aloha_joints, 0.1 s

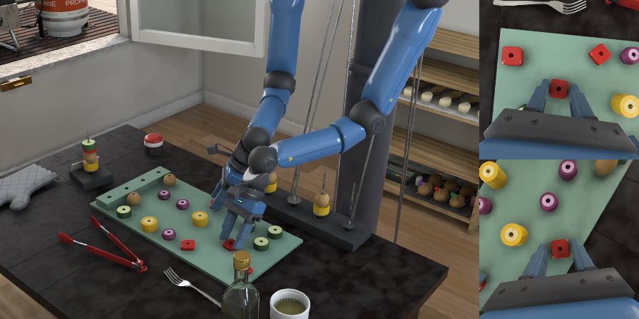R joints -25 1 88 -27 -83 -102, 476 -145 32, 30 -37 -88, -78 -63 0, 47. L joints -25 17 69 -10 -59 -159, 593 9 32, 46 -6 -88, -13 -99 0, 43. Torso joints 725. Base. Camera 1609 834 993, -69 -54 -48, -63 77 2
[-0.442, 0.292, 1.196, -0.170, -1.030, -2.776, 0.45, -0.433, 0.024, 1.541, -0.479, -1.452, -1.787, 0.50, 0.725, 0.000, 0.000, 0.000]

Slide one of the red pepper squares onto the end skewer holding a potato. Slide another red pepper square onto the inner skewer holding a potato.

[-0.443, 0.292, 1.185, -0.172, -1.018, -2.773, 0.45, -0.432, 0.022, 1.532, -0.479, -1.439, -1.783, 0.46, 0.725, 0.000, 0.000, 0.000]
